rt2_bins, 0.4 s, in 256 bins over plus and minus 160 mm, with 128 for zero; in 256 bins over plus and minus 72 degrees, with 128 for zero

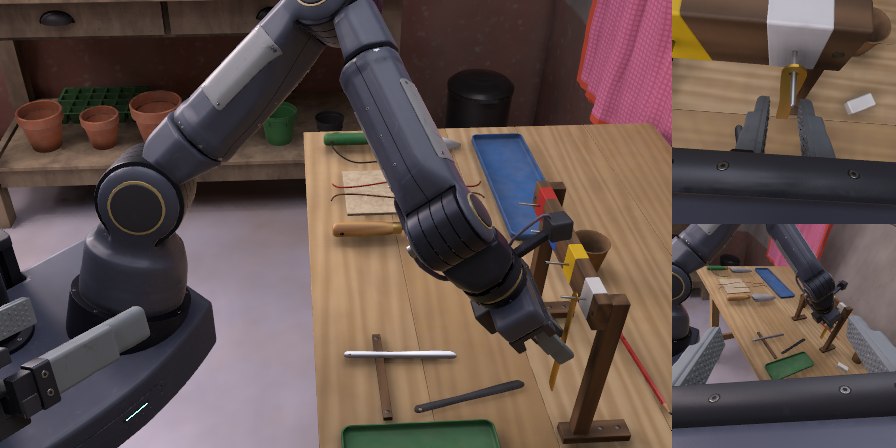R 393 -78 427, -14 97 -21, 91 21 35, 110. L 551 403 148, 45 45 -77, 71 -71 0, 25. Camera 760 -226 773, -53 60 -60, 75 66 0

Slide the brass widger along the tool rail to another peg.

0 128 128 128 128 128 128 0 128 128 128 128 128 128 254
